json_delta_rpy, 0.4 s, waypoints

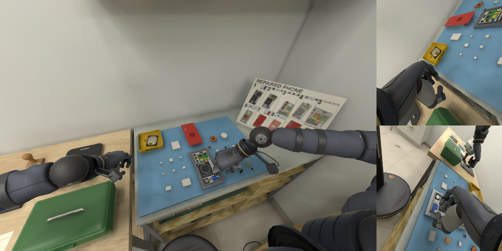R 339 -222 946, 0 2 -100, 5 100 2, 10, tips 17 29 107, 18 65 107, 6 43 74, -10 40 66, -22 39 60. L 440 168 969, 0 0 -100, -90 43 0, 6, tips 18 -32 106, 18 -61 108, 7 -43 74, -10 -40 66, -21 -39 59. Base. Camera 131 -20 1458, 71 -18 -68, -24 -97 0

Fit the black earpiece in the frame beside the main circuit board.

{"right": {"position": {"x": 3.6, "y": -26.7, "z": 0.0}, "rotation": {"roll": 0.0, "pitch": 0.0, "yaw": -29.3}, "thumb": {"thumb_x": 0.2, "thumb_y": 0.2, "thumb_z": -0.9}, "index": {"index_x": 0.0, "index_y": 0.1, "index_z": 0.1}, "middle": {"middle_x": 0.2, "middle_y": 0.1, "middle_z": 0.5}, "ring": {"ring_x": 0.1, "ring_y": 0.1, "ring_z": -0.1}, "little": {"little_x": 0.6, "little_y": -0.1, "little_z": -0.4}}, "left": {"position": {"x": 0.6, "y": 0.1, "z": 0.1}, "rotation": {"roll": -0.1, "pitch": 0.2, "yaw": -0.8}, "thumb": {"thumb_x": 0.3, "thumb_y": -0.3, "thumb_z": 0.0}, "index": {"index_x": 0.0, "index_y": 0.1, "index_z": -0.1}, "middle": {"middle_x": 0.0, "middle_y": -0.4, "middle_z": -0.4}, "ring": {"ring_x": -0.1, "ring_y": -0.2, "ring_z": -0.5}, "little": {"little_x": 0.4, "little_y": 0.1, "little_z": 0.1}}}
